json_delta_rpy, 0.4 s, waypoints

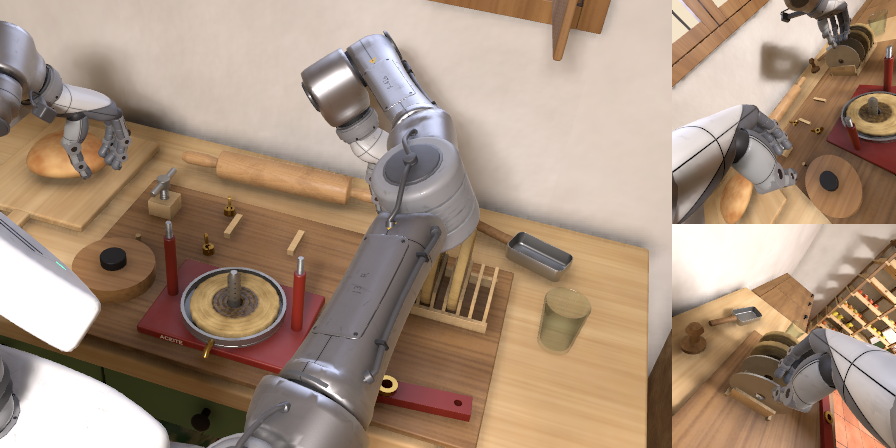R 745 -185 167, 0 0 -100, 3 -100 0, 12, tips 16 36 134, 25 65 135, 6 65 135, -11 65 131. L 588 236 224, 0 0 -100, -90 43 0, 30, tips 15 -28 134, 25 -74 135, 6 -74 135, -11 -74 131. Base. Camera -257 -379 929, 75 21 -62, 33 -94 7

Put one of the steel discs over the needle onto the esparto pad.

{"right": {"position": {"x": 0.1, "y": -0.6, "z": -26.6}, "rotation": {"roll": -0.5, "pitch": -0.1, "yaw": 0.0}, "grip": 0.04, "thumb": {"thumb_x": 1.0, "thumb_y": 4.0, "thumb_z": 0.0}, "index": {"index_x": 0.0, "index_y": -5.0, "index_z": 0.0}, "middle": {"middle_x": 0.0, "middle_y": -5.0, "middle_z": 0.0}, "ring": {"ring_x": 0.0, "ring_y": -4.0, "ring_z": 0.0}}, "left": {"position": {"x": 0.2, "y": 0.1, "z": -0.1}, "grip": 0.28, "thumb": {"thumb_x": 0.1, "thumb_y": 0.1, "thumb_z": 0.0}, "index": {"index_x": 0.0, "index_y": -0.5, "index_z": 0.0}, "middle": {"middle_x": 0.0, "middle_y": 0.7, "middle_z": 0.0}}, "base": {"forward": 0.1, "left": 0.1, "turn_left": 0.0}}
